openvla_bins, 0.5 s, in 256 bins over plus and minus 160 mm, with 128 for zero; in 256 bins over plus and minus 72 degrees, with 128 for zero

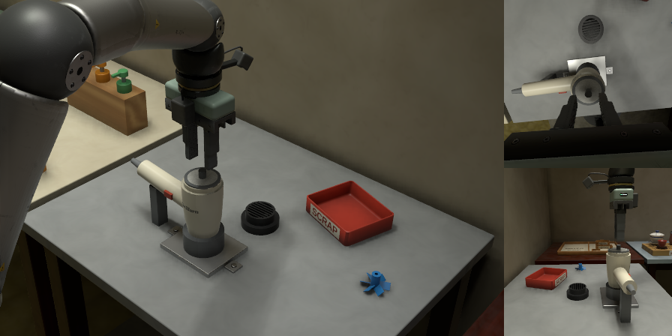R -82 -19 1146, -1 84 54, 73 38 -57, 34. Camera 804, 2 -84 -55

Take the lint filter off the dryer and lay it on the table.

128 140 136 128 128 128 79
